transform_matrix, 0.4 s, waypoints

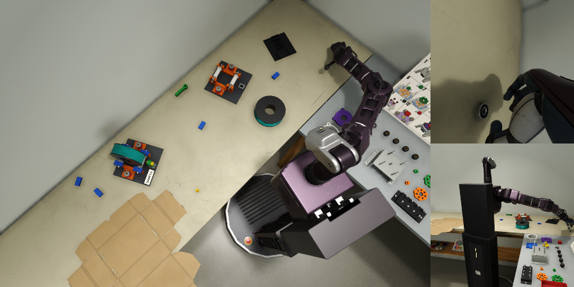R 486 -612 30, -14 -48 -87, 96 -27 0, 21, tips 13 16 91, 14 63 92, 6 36 63, -8 34 55, -18 33 50. Base. Camera 48 325 1305, 26 -14 -96, -50 -87 -1
matrix: 0.235 0.962 -0.139 0.486 0.833 -0.273 -0.481 -0.612 -0.500 -0.003 -0.866 0.030; gripper: 0.021; thumb: 0.013 0.016 0.091; index: 0.014 0.063 0.092; middle: 0.006 0.036 0.063; ring: -0.008 0.034 0.055; little: -0.018 0.033 0.050
base: 0.000 0.000 0.000

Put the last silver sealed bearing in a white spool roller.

matrix: 0.234 0.962 -0.138 0.484 0.833 -0.272 -0.481 -0.613 -0.500 -0.002 -0.866 -0.002; thumb: 0.013 0.017 0.091
